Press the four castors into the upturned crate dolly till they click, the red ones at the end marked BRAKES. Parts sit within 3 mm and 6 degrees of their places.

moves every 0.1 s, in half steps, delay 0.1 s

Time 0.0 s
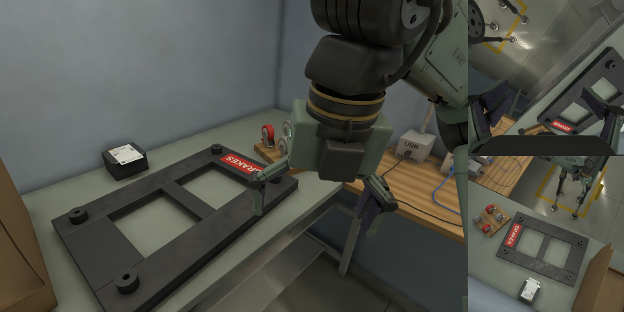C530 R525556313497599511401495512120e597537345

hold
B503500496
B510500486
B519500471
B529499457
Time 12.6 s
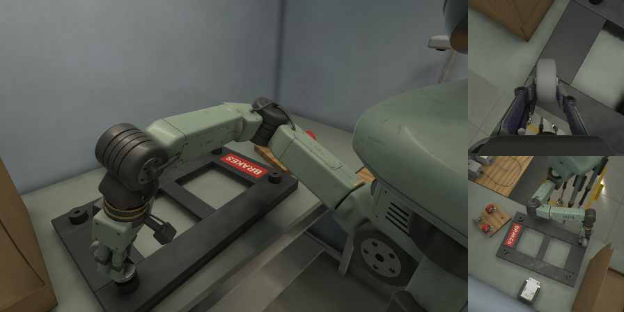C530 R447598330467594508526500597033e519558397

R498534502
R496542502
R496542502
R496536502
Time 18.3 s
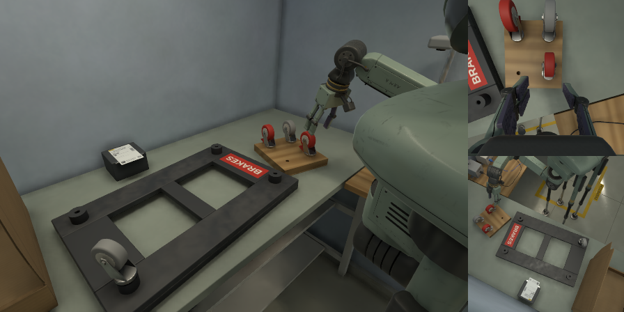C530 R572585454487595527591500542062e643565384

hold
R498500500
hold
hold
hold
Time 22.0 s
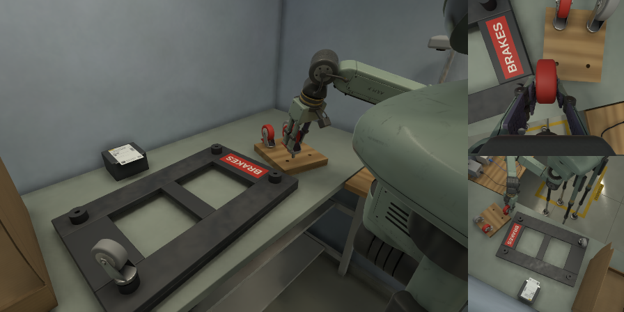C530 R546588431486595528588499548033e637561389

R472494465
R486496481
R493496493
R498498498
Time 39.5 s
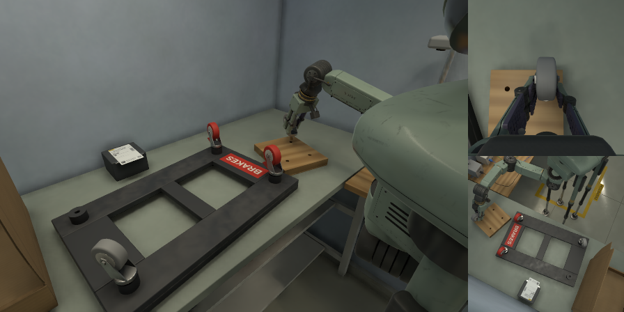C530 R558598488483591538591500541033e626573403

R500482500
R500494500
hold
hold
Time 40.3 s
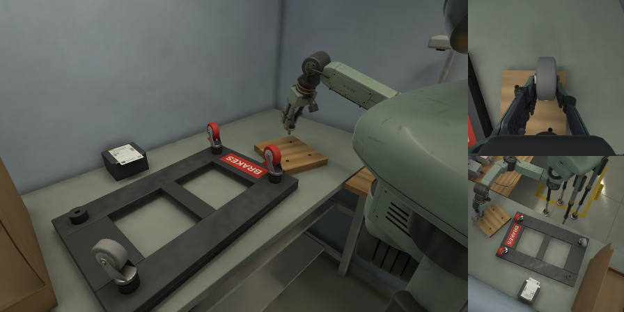C530 R553593485482591537590500544033e625570403

R414494442500486500500
R409496439500484502500e472500519
R405496437500484502500
R407496439500484500500
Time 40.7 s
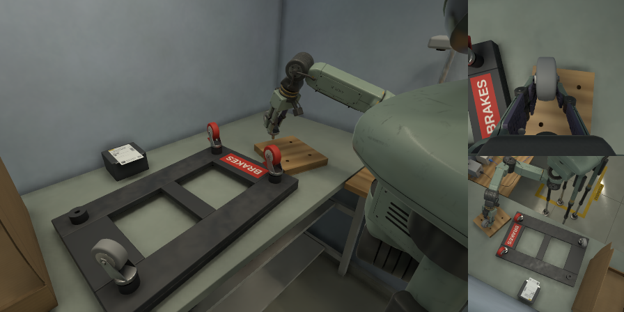C530 R535592473478591536585500553033e620568406

R405494437498484500500
R409496439498484500500
R407496437500484502500
R407496439500484502500
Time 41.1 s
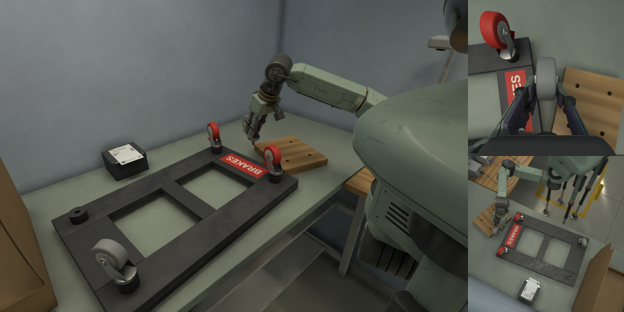C530 R515592460474591533578500562033e612566410

R405494437500484500500
R405496437500484500500
R407496439500486500500
R407494439500484502500
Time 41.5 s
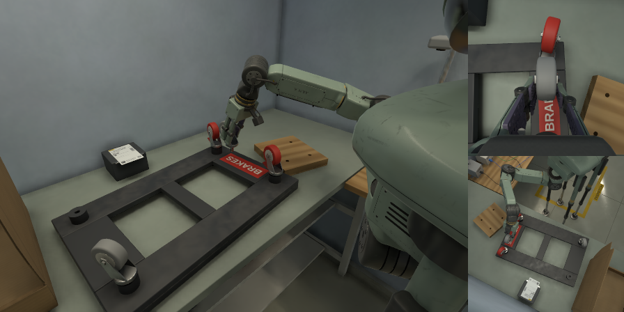C530 R495591447471591530571500570033e600563414

R407494437500484502500
R407494437500484502500
R407494437500484500500
R407496439500484500500
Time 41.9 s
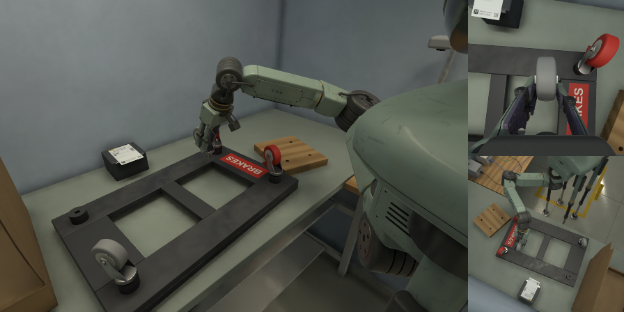C530 R475590434468591526563500578033e584560416

R407496439500484502500
R407494437500484502500e415500497
R409494439500486500500
R407494437500486500500
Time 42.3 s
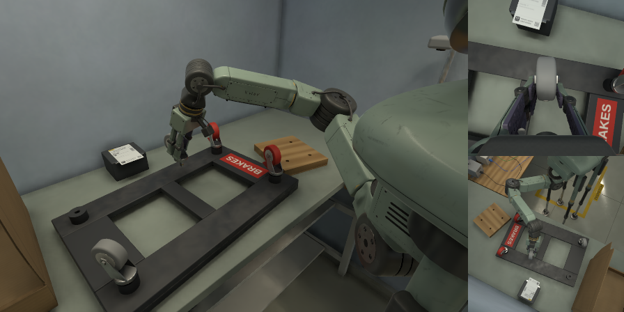C530 R456589421465591522553500585033e566558416

R407494439500484502500
R409494439500484502500
R409496439500484502500
R409496439500484502500
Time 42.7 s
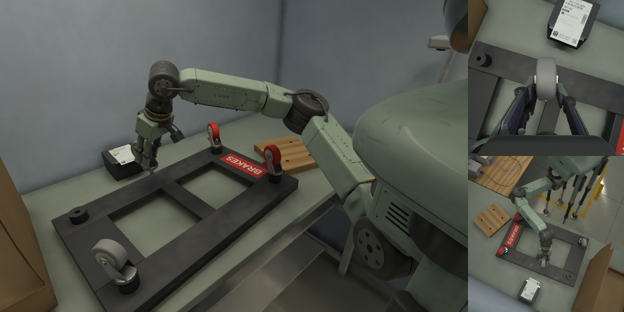C530 R436589408463591518544500590033e547558412

R407494437500484502500
R407494439500486502500
R409494439502486502500
R416494444502486502500
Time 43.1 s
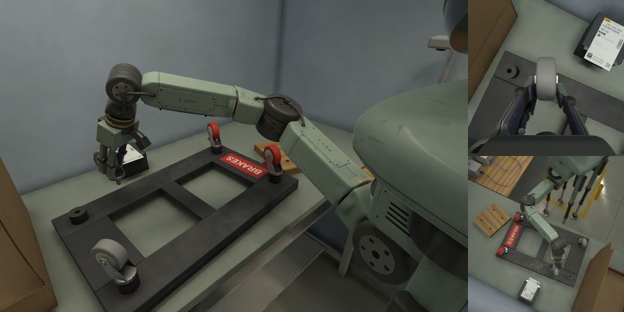C530 R417588395461591513533500594033e528558403

R433496455500488502500
R453496471500492502500
R474498485
R489498493500498502500
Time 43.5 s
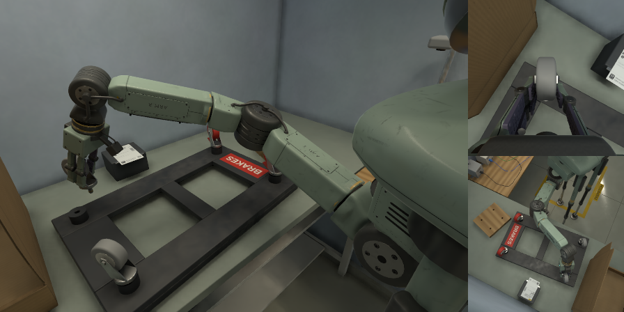C530 R404587387460591511526500597033e514558393

R496498498
hold
hold
hold
hold
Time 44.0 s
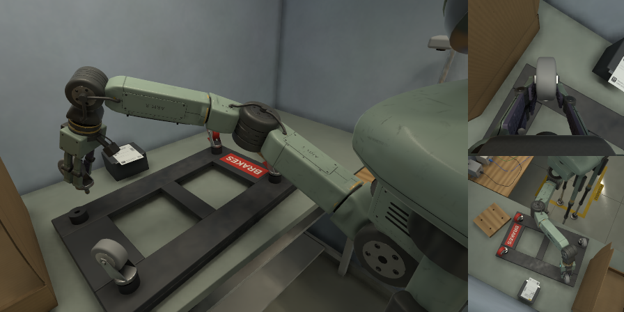C530 R403587386459591511526500597033e513559391

R494502484
R487506467
R479512456
R480516458
R485522469
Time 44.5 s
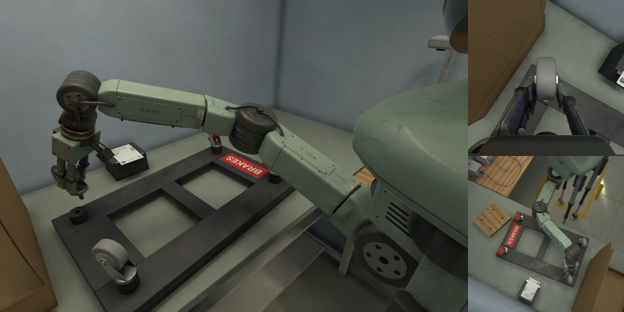C530 R400589381459591511526500597033e510559389

R494526484
R500530496
R500532500
R500534500
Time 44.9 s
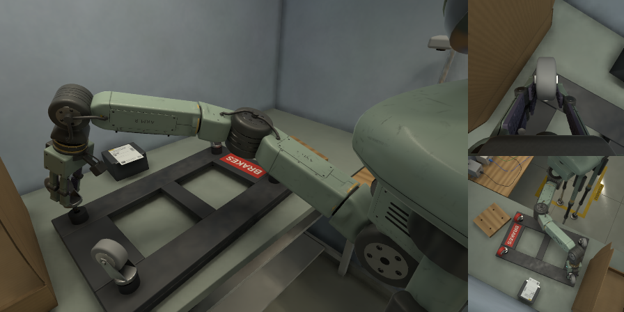C530 R398594376459591511526500597033e509561388

R498536500
R498534500
R496536502
R494544503500500498500
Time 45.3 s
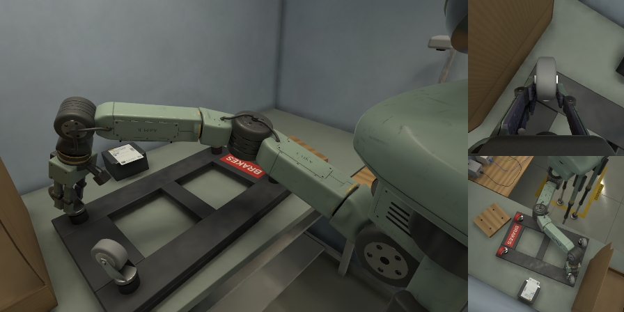C530 R398600376459591511526500597033e509564390

R494554503
R494556503
R494550503
R496530502
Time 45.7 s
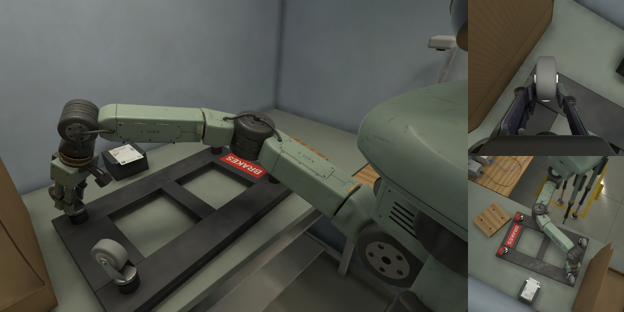C530 R398600376457590512526500597033e510564391

R498508502
R498498500
R498490500
R498490500500500498500
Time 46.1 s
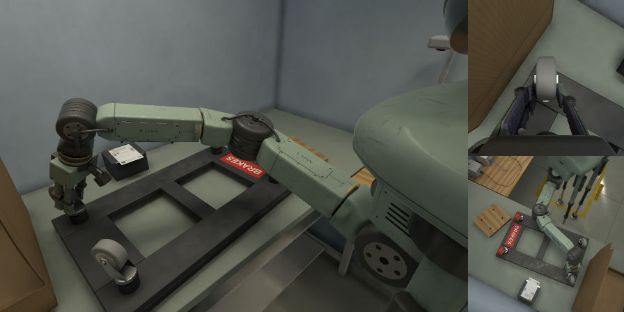C530 R398600376459591511525500597033e509564390

hold
R500490500
hold
R500490500500500500511
R500492500
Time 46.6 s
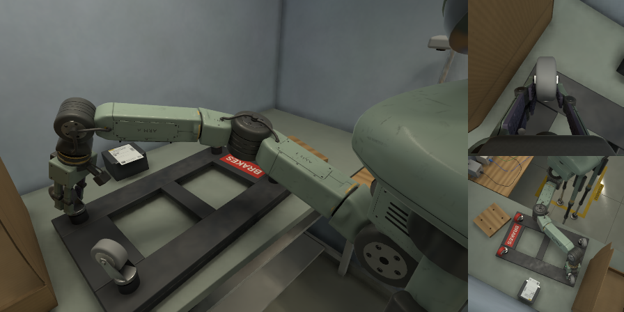C530 R398600376460591511526500597033e509564390

R500498500
R500506500
hold
hold
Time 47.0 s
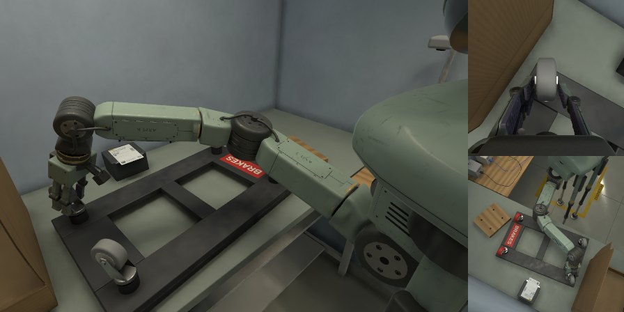C530 R398600376460591511526500597044e509564389

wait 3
R504484500500500500526
R508466499
R512440497
R516424496
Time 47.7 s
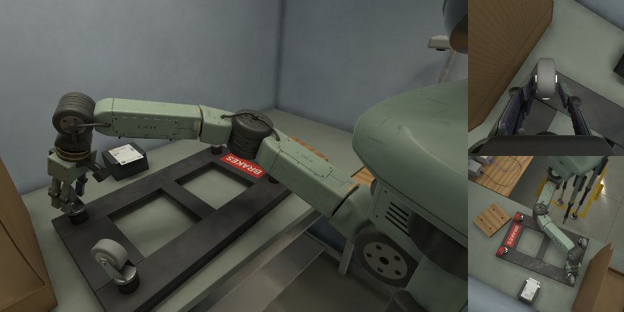C530 R399597376460591511526500597048e509562389

R519410494
R519406494e502464480
R518412494e496476478
R516422494e494480479
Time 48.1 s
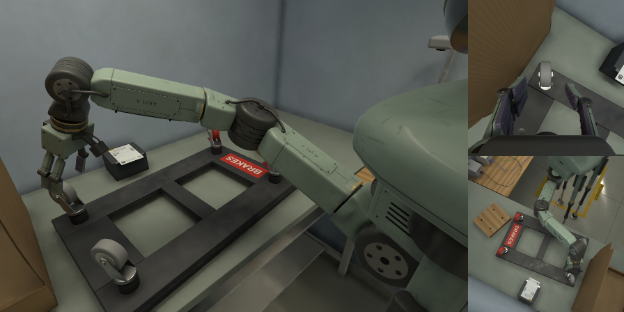C530 R403579375460591511525500597070e511554386

R512446497e496484482
R508466497
R504484500
hold
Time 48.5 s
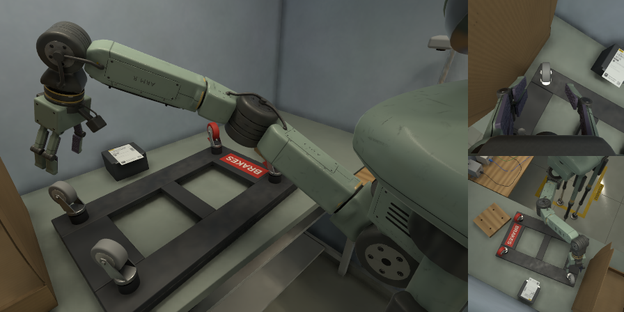C530 R405566374460591511525500597070e510551382

hold
hold
hold
hold
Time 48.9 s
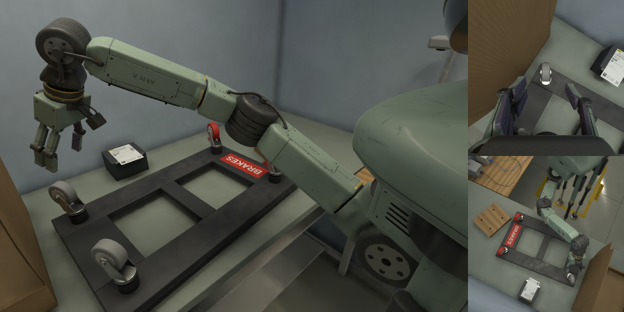C530 R406566375460591511526500597070e510550382

hold
hold
hold
hold
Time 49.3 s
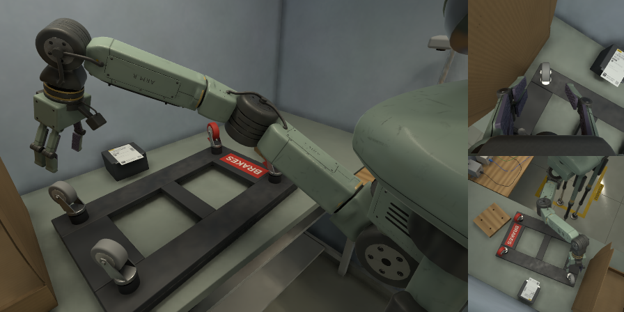C530 R406566375460591511526500597070e510550382

done
